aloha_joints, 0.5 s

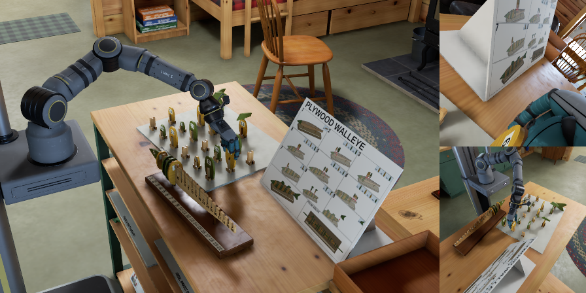R joints -32 69 -70 86 43 40 51, 566 -196 78, 12 2 -99, 14 -99 0, 30, tips 13 9 105, 12 66 105, 5 37 55. Torso joints 581. Base. Camera -118 -1549 1059, 36 76 -53, 90 -43 0
[-0.552, 1.212, -1.219, 1.504, 0.756, 0.701, 0.884, 0.37, 0.013, 0.009, 0.105, 0.012, 0.066, 0.105, 0.005, 0.037, 0.055, 0.581, 0.000, 0.000, 0.000]

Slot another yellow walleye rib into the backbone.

[-0.589, 0.918, -1.253, 1.634, 0.729, 0.638, 0.486, 0.18, 0.014, 0.029, 0.102, 0.015, 0.046, 0.101, 0.005, 0.038, 0.053, 0.581, 0.000, 0.000, 0.000]
